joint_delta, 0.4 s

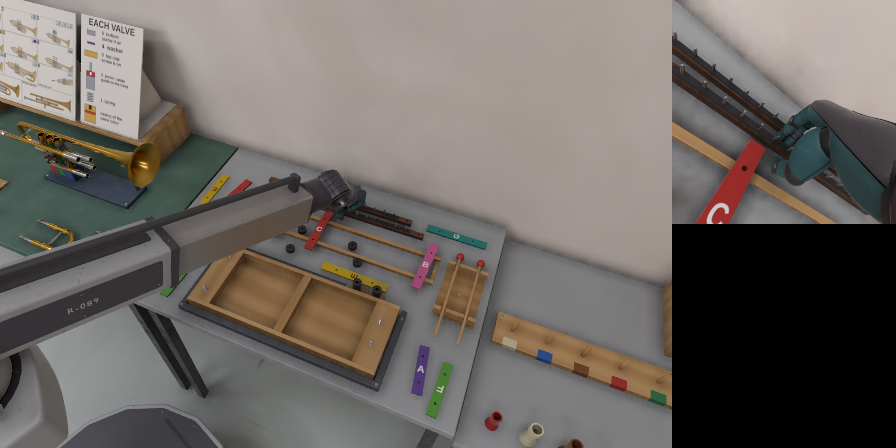R joints 4 73 296 21 -40 -36, 891 -1 15, 0 0 -100, 94 33 0, 24, tips 14 29 122, 23 67 123, 6 68 123, -9 31 79, -18 32 71. Torso joints 701. Base. Camera 228 -579 1000, 48 44 -76, 68 -73 1

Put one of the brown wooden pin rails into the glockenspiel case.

R500500500500500500492t501504500i500494500m500496500r501500499l500501501 B500500500
